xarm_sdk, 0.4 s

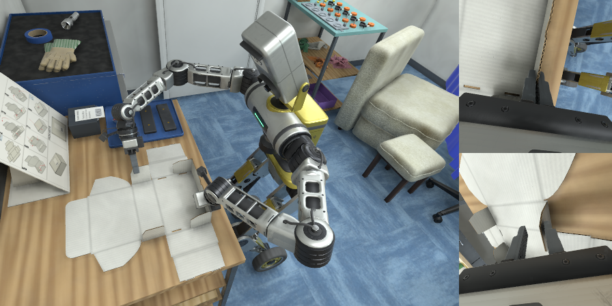R 551 -56 77, -1 54 -84, 1 -84 -54, 30. L 340 140 56, 1 -42 -91, -100 -1 -1, 3. Base. Camera 535 647 902, -31 -61 -73, -93 35 10
right.set_servo_cartesian([551.4, -56.5, 76.8, -147.4, 0.2, 0.5])
right.set_gripper_position(232)
left.set_servo_cartesian([339.9, 140.0, 56.1, -179.5, -24.9, -89.6])
left.set_gripper_position(20)
base.move(0.0, 0.0, 0.0)

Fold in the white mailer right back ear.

right.set_servo_cartesian([551.4, -4.0, 63.0, -153.7, 0.1, 0.5])
right.set_gripper_position(201)
left.set_servo_cartesian([338.8, 140.4, 52.1, -180.0, -24.9, -89.7])
left.set_gripper_position(0)
base.move(0.1, 0.1, 0.0)
